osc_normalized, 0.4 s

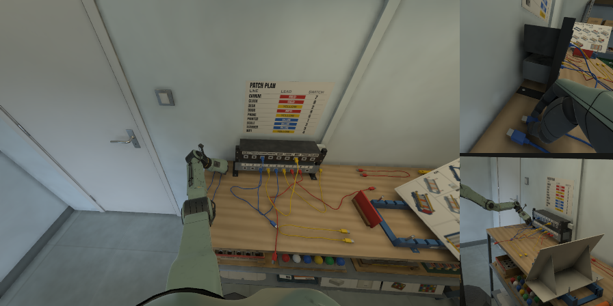R 654 -501 18, 31 -33 -89, -73 -68 -1, 2, tips 20 39 148, 23 68 150, 8 53 86, -14 49 76. Base. Head -43 41. Camera 92 -57 782, 55 -51 -66, -68 -74 0

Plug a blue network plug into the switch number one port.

[-0.003, 0.003, 0.140, 0.000, 0.000, 0.000, 1.00, -0.006, -0.026, 0.015, -0.006, 0.015, 0.007, 0.000, 0.001, -0.032, 0.000, 0.007, -0.022, 0.000, 0.000, 0.000, 0.000, 0.000]
